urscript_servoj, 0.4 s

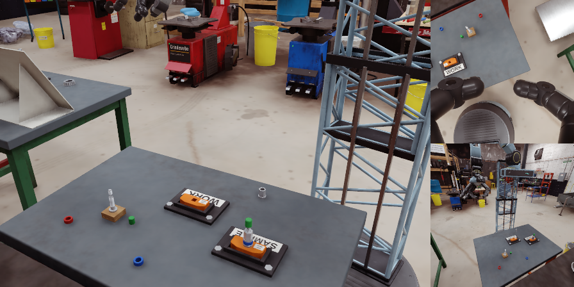R joints 73 42 19 130 112 16 -66, 472 -391 1217, 52 2 -85, -20 -97 -14, 35, tips 0 -34 158, 30 125 157, 0 24 160, -30 125 157. Torso joints 908. Camera 1070 360 1353, -66 -60 -46, -66 75 -2
servoj([1.2688, 0.7367, 0.3284, 2.2671, 1.9461, 0.2833, -1.1577])
rq_move(196)
set_thumb([0.000, -0.034, 0.158])
set_index([0.030, 0.125, 0.157])
set_middle([0.000, 0.024, 0.160])
set_ring([-0.030, 0.125, 0.157])
set_torso([0.908])

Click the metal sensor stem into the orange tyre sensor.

servoj([1.2649, 0.7368, 0.3252, 2.2689, 1.9525, 0.2871, -1.1628])
rq_move(211)
set_thumb([0.000, -0.027, 0.158])
set_index([0.030, 0.124, 0.157])
set_middle([0.000, 0.023, 0.160])
set_ring([-0.030, 0.124, 0.157])
